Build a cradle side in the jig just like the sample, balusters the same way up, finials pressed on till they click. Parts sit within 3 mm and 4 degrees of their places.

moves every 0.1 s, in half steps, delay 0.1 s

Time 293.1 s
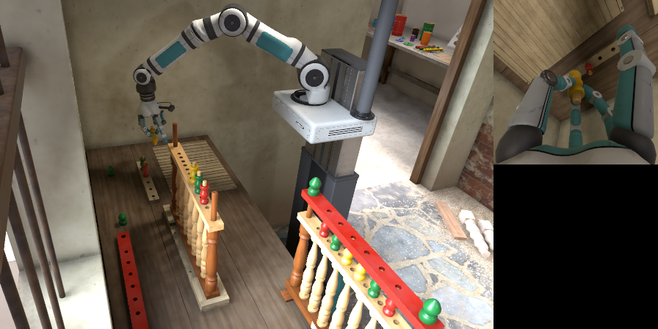C532 R422693621510600500408509461014t500486644i590471645m509513645r491513645l409471645e499572618

R565428440500498496500
R565428440502498496500
R563430439501498498500
R564432438500496500500
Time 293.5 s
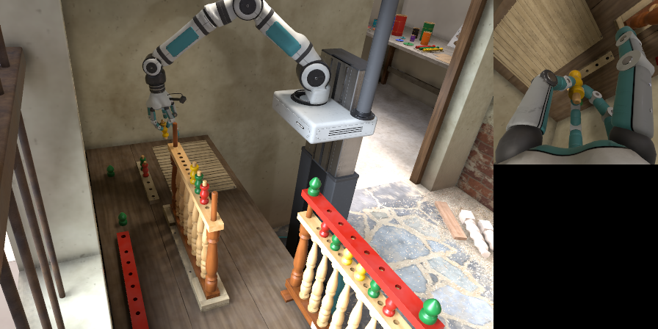C532 R435678608512599501409511460014t500486644i590471645m509513645r491513645l410471645e511556612

R563432435501496503500
R562434432501496503500
R559436429500496504500t500525481m482478480r517479482l501500500
R558440426498496504500
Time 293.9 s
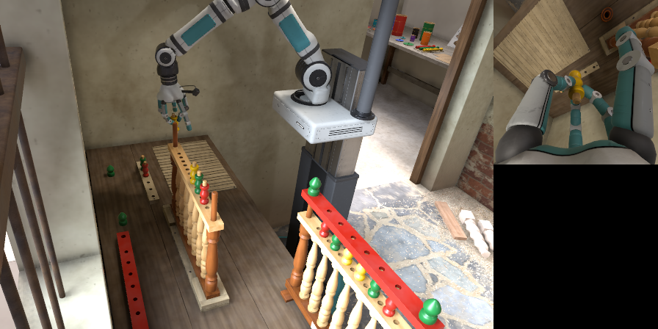C532 R449663593510600502410510457014t500486644i590471645m509513645r491513645l410471645e526543607

R555446422498496504500
R554452417497496505500
R552458412497496505500
R549466408498496504500
